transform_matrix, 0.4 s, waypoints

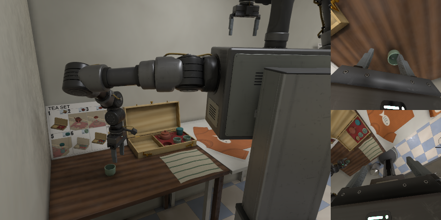R 452 -65 673, 0 0 -100, 0 -100 0, 110. L 322 540 83, -2 -2 -100, -95 32 1, 66. Base. Camera -597 385 619, 95 -7 -31, -7 -100 2
right matrix: 1.000 0.000 0.000 0.452 0.000 -1.000 0.000 -0.065 0.000 0.000 -1.000 0.673; gripper: 0.110
left matrix: -0.319 -0.948 -0.016 0.322 -0.947 0.319 -0.023 0.540 0.027 0.007 -1.000 0.083; gripper: 0.066
base: 0.000 0.000 0.000

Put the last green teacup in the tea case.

left matrix: -0.295 -0.955 -0.008 0.291 -0.955 0.295 -0.002 0.578 0.004 0.007 -1.000 0.077
